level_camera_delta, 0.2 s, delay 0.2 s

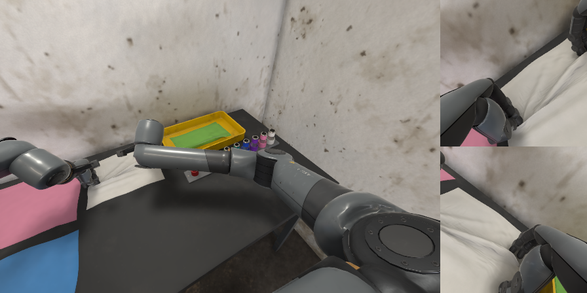R -273 495 465, -3 100 0, -50 -1 87, 52, tips 16 12 124, 27 81 125, 6 81 124, -16 81 121. L -438 496 358, 4 100 3, 52 1 -86, 0, tips 12 -44 119, 23 -42 122, 6 -54 123, -13 -47 121. Base. Camera 1311, 0 68 74, 100 0 0

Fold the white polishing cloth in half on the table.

R501504500500500500496t501504500i500497500m500497500r500497500 L500501500500500500500t508481491i499513493m500505497r500499500
